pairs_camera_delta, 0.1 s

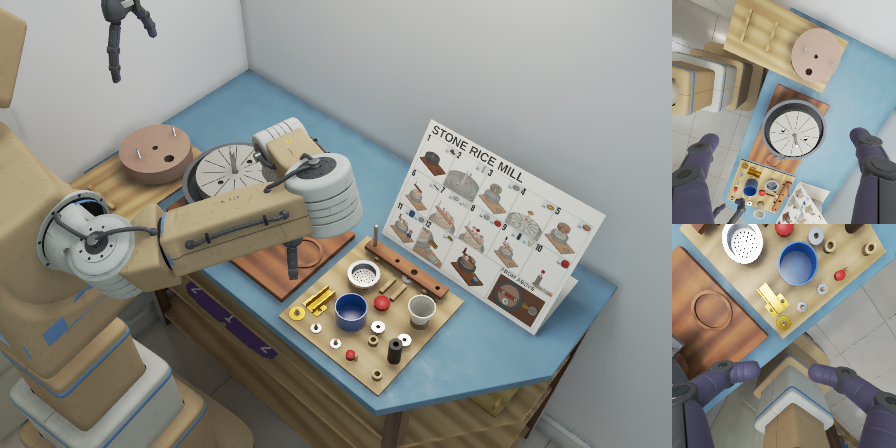R -84 71 1284, 0 65 76, 8 76 -65, 42, tips 0 -29 130, 0 29 130. L -393 -334 1285, -1 63 78, 29 -74 60, 126, tips 0 74 146, 0 -74 146. Base. Camera 1229, 0 -64 -77

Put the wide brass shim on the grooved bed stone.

R: position x=+0 y=+34 z=+40 rotation rx=+0.2 ry=+0.3 rz=-0.3 grip=-1 thumb thumb_x=+0 thumb_y=+0 thumb_z=+0 index index_x=+0 index_y=+0 index_z=+0 | L: position x=+0 y=+0 z=+0 thumb thumb_x=+0 thumb_y=-1 thumb_z=+1 index index_x=+0 index_y=+0 index_z=+0 | base forward=+0 left=+0 turn_left=+0.0
